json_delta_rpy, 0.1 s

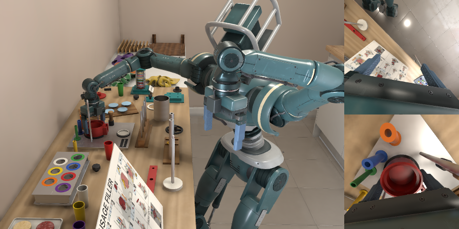R 465 -500 50, 0 2 -100, -93 -37 -1, 93. L 401 337 389, 0 0 -100, 0 100 0, 110. Base. Camera 928 938 826, -48 -76 -43, -85 53 1

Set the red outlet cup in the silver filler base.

{"right": {"position": {"x": -0.2, "y": -0.2, "z": -2.0}, "grip": 0.76}}
